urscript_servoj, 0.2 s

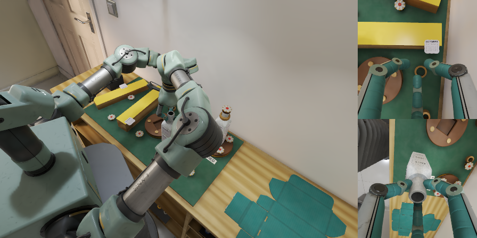R joints 121 -4 -101 79 -89 101 -133, 444 106 299, 0 0 -100, 100 0 0, 23, tips 0 -19 146, 16 11 146, -17 11 146. L joints 103 28 -122 58 -127 121 39, 586 390 164, -21 46 -86, 60 76 26, 29, tips 0 23 147, 19 -12 146, -20 -11 147. Torso joints 326. Base. Camera 179 -366 898, 36 55 -75, 86 -50 4
servoj([2.1041, -0.0672, -1.7658, 1.3789, -1.5563, 1.7709, -2.3247]) # right
rq_move(214) # right
set_thumb([0.000, -0.019, 0.146]) # right
set_index([0.016, 0.011, 0.146]) # right
set_middle([-0.017, 0.011, 0.146]) # right
servoj([1.8031, 0.4871, -2.1319, 1.0187, -2.2208, 2.1157, 0.6735]) # left
rq_move(202) # left
set_thumb([0.000, 0.023, 0.147]) # left
set_index([0.019, -0.012, 0.146]) # left
set_middle([-0.020, -0.011, 0.147]) # left
set_torso([0.326])
set_base([0.000, 0.000, 0.0000])

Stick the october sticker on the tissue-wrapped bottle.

servoj([2.0488, -0.0779, -1.7915, 1.4213, -1.5919, 1.7124, -2.2747]) # right
rq_move(241) # right
set_thumb([0.002, 0.000, 0.136]) # right
set_index([-0.009, -0.003, 0.130]) # right
set_middle([0.008, -0.003, 0.131]) # right
servoj([1.7455, 0.4602, -2.1363, 0.8527, -2.2109, 2.0603, 0.5772]) # left
rq_move(203) # left
set_index([0.020, -0.012, 0.146]) # left
set_base([0.000, 0.000, -0.0004])
